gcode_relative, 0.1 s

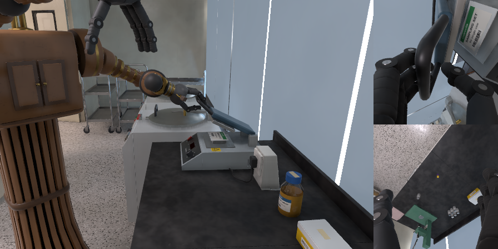R 668 7 534, 0 0 -100, 0 100 0, 126, tips 0 -75 145, 23 74 147, 0 74 147, -23 74 147. L 451 547 273, 42 79 -45, -33 -33 -88, 10, tips 0 17 145, 23 -15 146, 0 -10 145, -23 -11 146. Camera 1187 -348 548, -64 70 -31, 74 67 0

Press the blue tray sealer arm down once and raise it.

T2 G91 G1 X10.7 Y10.7 Z18.8 A-0.6 B0.7 C0.1 S13.8
T2 M100 (middle) 0.0 -1.1 0.2
T2 M100 (ring) 0.0 -1.3 0.2
